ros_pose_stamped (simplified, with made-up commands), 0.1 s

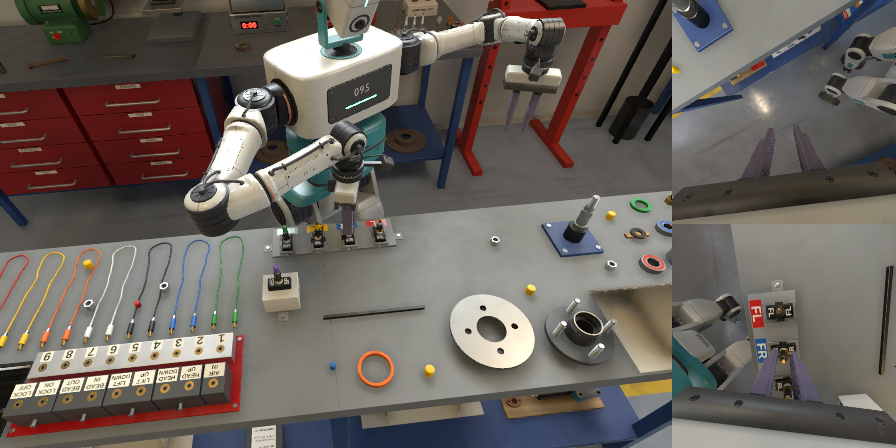R 302 -167 61, 0 0 -100, 70 -72 0, 23. L 360 400 142, 0 0 -100, -79 -61 0, 34. Base. Camera 839 -594 797, -55 40 -73, 61 79 -3
right_pose: {position: {x: 0.3025, y: -0.1668, z: 0.0614}, orientation: {x: -0.927, y: -0.376, z: 0.001, w: 0.001}}
right_gripper: {position: 0.0232}
left_pose: {position: {x: 0.3598, y: 0.3997, z: 0.1422}, orientation: {x: -0.897, y: 0.441, z: -0.001, w: 0.001}}
left_gripper: {position: 0.0341}
base: {forward: 0.0000, left: 0.0000, turn_left: 0.000}

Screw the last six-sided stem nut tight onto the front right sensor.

right_pose: {position: {x: 0.3025, y: -0.1666, z: 0.0613}, orientation: {x: -0.923, y: -0.384, z: 0.002, w: 0.000}}
left_pose: {position: {x: 0.3598, y: 0.3997, z: 0.1421}, orientation: {x: -0.897, y: 0.441, z: -0.001, w: 0.001}}
